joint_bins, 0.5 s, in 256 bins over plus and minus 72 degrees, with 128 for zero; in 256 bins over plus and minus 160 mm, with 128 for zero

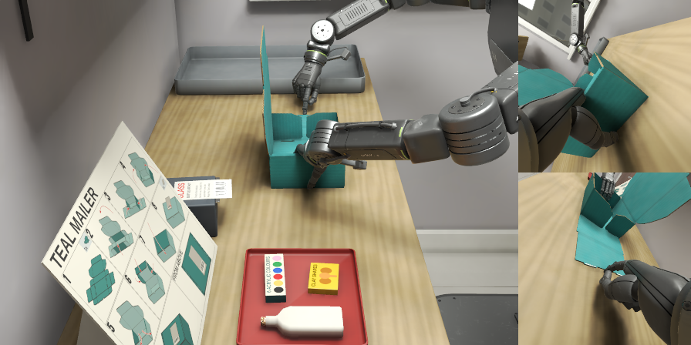R joints 82 63 -108 78 130 -44 -69, 529 -338 7, 0 1 -100, 48 87 0, 0, tips 28 66 79, 24 92 102, 5 34 53, -8 32 49, -18 31 46. L joints 73 48 -96 88 126 -34 -81, 538 123 22, 25 -21 -95, -1 98 -22, 27, tips 13 -19 104, 18 -59 105, 4 -59 105, -11 -60 102, -23 -62 92. Torso joints 679. Camera 570 1424 719, 5 -88 -46, -100 -5 -3

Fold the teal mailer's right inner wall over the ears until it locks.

128 128 128 129 127 128 129 0 128 128 128 129 129 128 128 128 128 128 128 128 128 128 128 128 128 128 128 128 128 128 86 128 128 128 128 128 128 128 128 128 128 128 128 128 128 128 128
